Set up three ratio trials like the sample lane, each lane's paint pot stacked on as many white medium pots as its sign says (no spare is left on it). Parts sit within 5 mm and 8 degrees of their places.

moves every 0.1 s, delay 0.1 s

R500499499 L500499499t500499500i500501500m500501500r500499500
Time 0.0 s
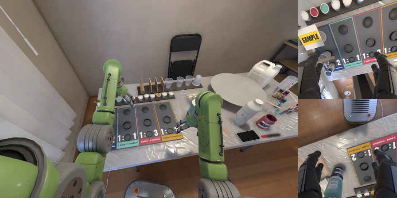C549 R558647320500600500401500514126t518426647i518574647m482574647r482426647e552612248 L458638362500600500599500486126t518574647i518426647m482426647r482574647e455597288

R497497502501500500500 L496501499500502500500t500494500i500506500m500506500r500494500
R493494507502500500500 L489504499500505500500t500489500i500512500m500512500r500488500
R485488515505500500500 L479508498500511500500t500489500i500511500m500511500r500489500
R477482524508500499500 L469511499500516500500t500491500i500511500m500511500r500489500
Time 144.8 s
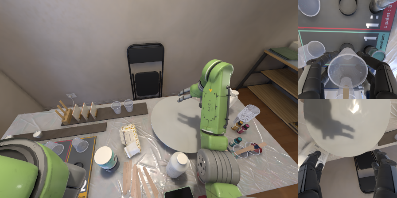C549 R561617353503594534401498514126t518426647i518574647m482574647r482426647e554603269 L320669269501600500516500401041t518529647i518472647m482472646r482529646e396608257

L501503499500500501500
hold
hold
L501506500
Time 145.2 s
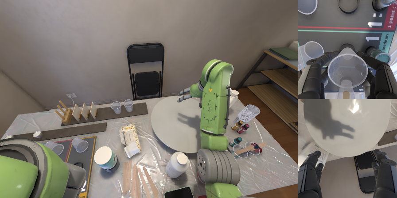C549 R561617353503594534401498514126t518426647i518574647m482574647r482426647e554603269 L320672270500600500516500401041t518529647i518472647m482472646r482529646e396609257

L501513500
L501514499
L500509499
L501504499
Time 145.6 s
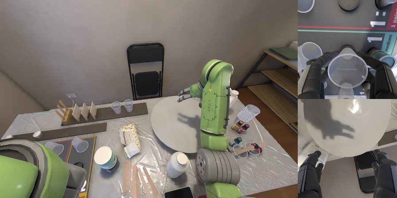C549 R561617353503594534401498514126t518426647i518574647m482574647r482426647e554603269 L320677270500600500516500401041t518529647i518472647m482472646r482529646e396611257

L501501499
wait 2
L501499499t500497499i500505499m500504499r500496499
Lt500499500i500502500m500501500r500498500
Lt500501500i500499500m500499500r500501500
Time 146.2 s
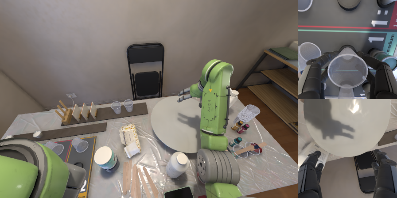C549 R561617353503594534401498514126t518426647i518574647m482574647r482426647e554603269 L320677270500600500516500401042t518530647i518471647m482471646r482530646e396611257

L501498499t500501500i500499500m500499500r500501500
L501495499t500502500i500498500m500498500r500502500
L501491499t500503500i500498500m500498500r500502500
L501487499t500505500i500493500m500494500r500505500
L501481499t500510500i500488500m500489500r500511500
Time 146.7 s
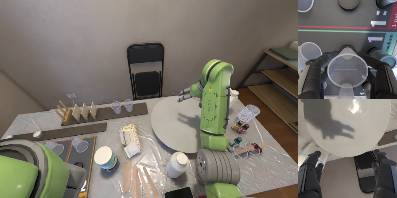C549 R561617353503594534401498514126t518426647i518574647m482574647r482426647e554603269 L320676270500600500516500401047t518532647i518469647m482469646r482532646e397611257

L500469499t500514500i500484500m500485500r500515500
L502460501t500515500i500484500m500484500r500516500
L511462509500501500500
L522472519500502499500
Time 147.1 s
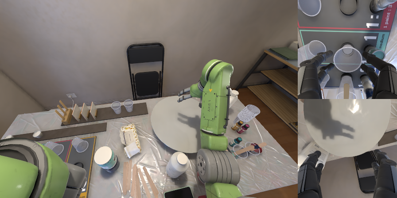C549 R561617353503594534401498514126t518426647i518574647m482574647r482426647e554603269 L320665270500600500516500401078t518547647i518453647m482454647r482547647e397606257

L532484529500502499500
L538492536500502499500
L542497539500503499500m500499500
L543499539
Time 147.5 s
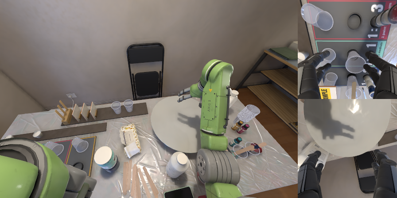C549 R561617353503594534401498514126t518426647i518574647m482574647r482426647e554603269 L332656281500600500513500401087t518552647i518448647m482449646r482552647e406605261

L543500539500502499500
L543500539501503499500
L543500539501503499500
L543500540501503500500e523504508
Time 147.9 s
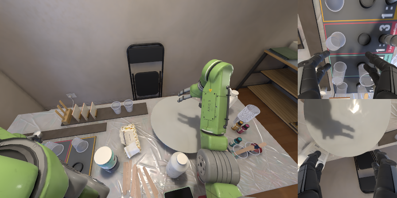C549 R561617353503594534401498514126t518426647i518574647m482574647r482426647e554603268 L348656297500600500510500400087t518552647i518448647m482448646r482552647e418607265

L543500540500503500500e521504509
L543501539500503499500e518503509
L542500539500503499500
L542500539501503499500
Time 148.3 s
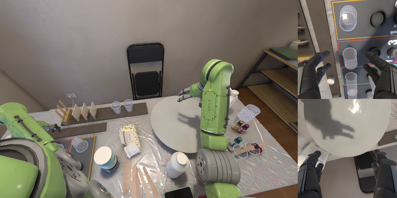C549 R561617353503594534401498514126t518426647i518574647m482574647r482426647e554602268 L368656315499600499505499400087t518552647i518448647m482448646r482552647e428608269

L542499539501503499500
L543499538
L542499538501502499500
L542500538501503499500
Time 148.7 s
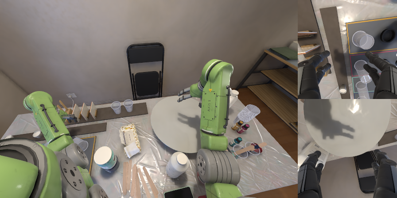C549 R560617353503594534401498514126t518426647i518574647m482574647r482426647e554602268 L383656330500600500502500400087t518552647i518448647m482448646r482552647e433607272

L542500539500503500500
L542499539500503500500
L542499539501503500500
L542499538501503499500
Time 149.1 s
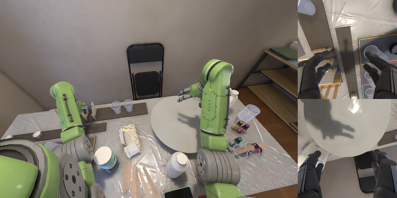C549 R560617353503594534401498514126t518426647i518574647m482574647r482426647e554602268 L400656346499600499498499400087t518552647i518448647m482448646r482552647e436605279

L542499538501503499500
L541498538
L541499538501502500500
L541500538501503500500
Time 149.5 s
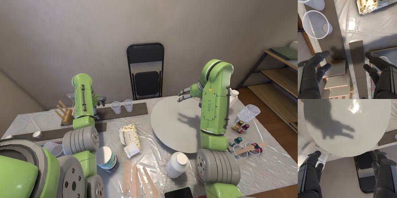C549 R560617353503594534401498514126t518426647i518574647m482574647r482426647e553602268 L417656362500600499494499400087t518552647i518448647m482448646r482552647e440602289

L541502538
L538506535501502499500
L528510525501502500500
L516512514
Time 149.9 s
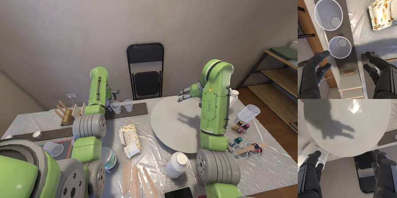C549 R560617352503594534401498514126t518426647i518574647m482574647r482426647e553602268 L435658379500600499491499400088t518552647i518448647m482448646r482552647e446598304

L506509505
hold
hold
hold
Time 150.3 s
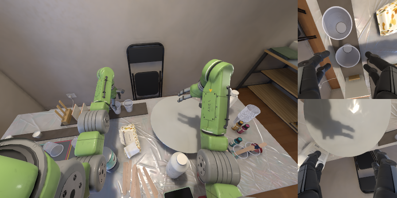C549 R560617352503594534401498514126t518426647i518574647m482574647r482426647e553602268 L438661382500600500490500400088t518552647i518448647m482448646r482552647e447599305

L499508498t500497500i500502500m500503500r500497500
L499519498t500491500i500507500m500509500r500491500
L499531497t500488500i500511500m500512500r500488500
L500535498i500511500m500512500r500488500
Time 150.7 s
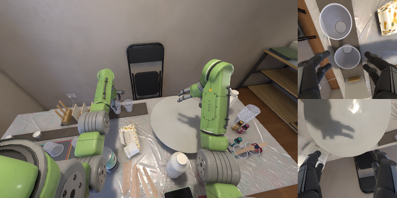C549 R560617352503594534401498514126t518426647i518574647m482574647r482426647e553602268 L437665382500600500490500400081t518548647i518450647m482452646r482549647e446601305

L500530498t500495500i500511500m500512500r500488500
L501518499t500497500i500512500m500512500r500488500
L501507499t500492500i500512500m500510500r500490500
Lt500488500i500505500m500505500r500495500
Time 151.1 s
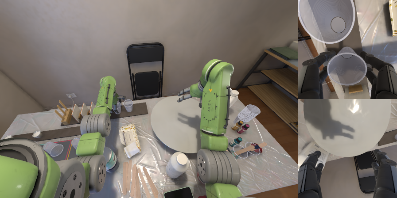C549 R560617352503594534401498514126t518426647i518574647m482574647r482426647e553602268 L437677381500600500490500400058t518539647i518464647m482467647r482534647e446606305

Lt500497500m500501500r500499500
L500499499t500500499i500506498m500505499r500494499
Lt500500499i500508498m500507498r500493498
L500498499t500496499i500509498m500509498r500491498
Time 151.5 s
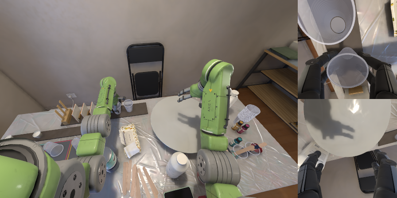C549 R560617352503594534401498514126t518426647i518574647m482574647r482426647e553602268 L437678382500600500490500400046t518532647i518470647m482471646r482530647e446606305

L500490498m500507499
L499480497500501500500
L495468492500503500500r500491499
L491460486500504499500
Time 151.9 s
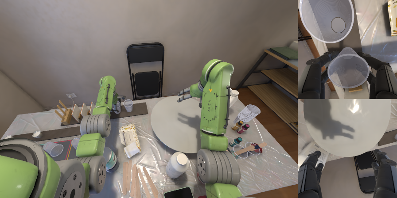C549 R560617352503594534401498514126t518426647i518574647m482574647r482426647e553602268 L437674381500600500490500401042t518531646i518473646m482474646r482529646e446605304

L484460477500504499500
L478465469499504500500
L473472462499505500500
L469478458499506500500r500492498
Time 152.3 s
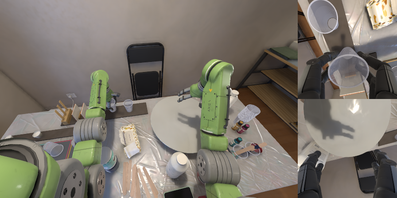C549 R560617352503594534401498514126t518426647i518574647m482574647r482426647e553602268 L430657371500600501483501401041t518531646i518473646m482474646r482528647e444601293

L467484454499506500500
L466489453499506500500i500506499
L465492452499506500500
L465495452499506500500
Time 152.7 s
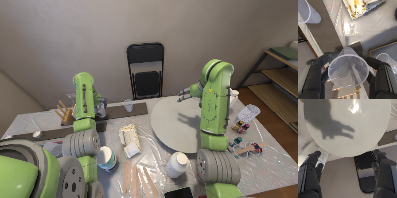C549 R560617352503594534401498514126t518426647i518574647m482574647r482426647e553602268 L416651353500600501475501403041t518531646i518473646m482474646r482528647e441602279

L465497452499506500500
L465499452499506500500
L464500452499506500500
L465500451499506501500
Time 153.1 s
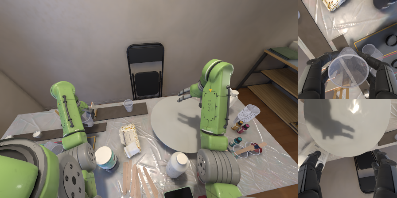C549 R560617353503594534401498514126t518426647i518574647m482574647r482426647e554602268 L402650334501600501467501406041t518531646i518473646m482474646r482528647e440607268

L465500451499506501500
L465500452499506500500
L465501452499506500500
L465502452499506500500
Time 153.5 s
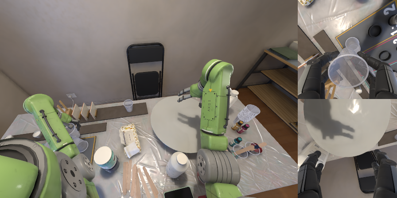C549 R560617353503594534401498514126t518426647i518574647m482574647r482426647e553602269 L387650315501600501459501409041t518531646i518473646m482474646r482528647e439610262

L466503452499506501500
L466504452499506501500
L466508453499506501500
L466513454500506500500
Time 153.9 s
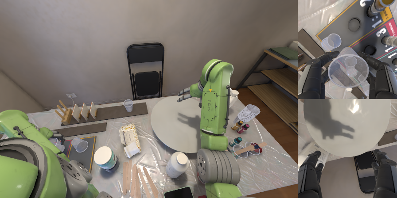C549 R561617353503594534401498514126t518426647i518574647m482574647r482426647e554602269 L375652298500600500452501412041t518531646i518473646m482474646r482528647e437612258

L468519457500506500500
L472525461499505501500
L479531471499504501500
L487533481500503501500
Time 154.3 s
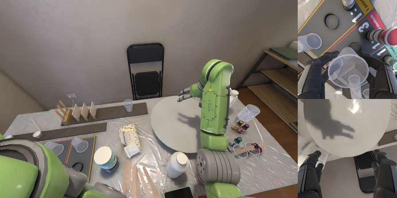C549 R561617353503594534401498514126t518426647i518574647m482574647r482426647e554602269 L362659281501600501445501417041t518531646i518473646m482474646r482528647e431617256

L494528490500503501500
L498520496
L500510499t500498500
hold
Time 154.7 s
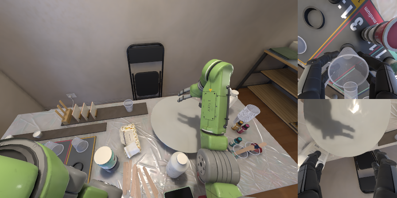C549 R561617353503594534401498514126t518426647i518574647m482574647r482426647e554602269 L358671276501600500441501419041t518531646i518473646m482474646r482528647e430624255

hold
hold
L500503500
L500507500
